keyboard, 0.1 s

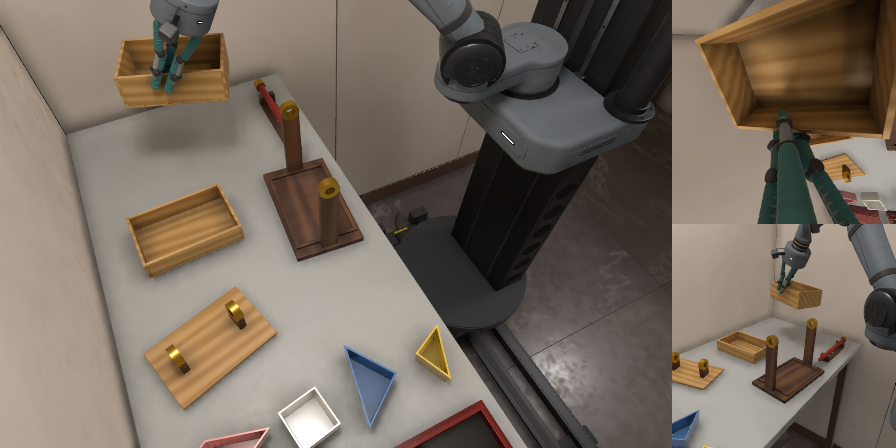R -322 579 752, -45 89 -7, 69 40 60, 12. Base. Camera 838, 0 81 59, 100 -1 0

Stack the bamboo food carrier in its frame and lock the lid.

> d11 r8 s6 e4 x12
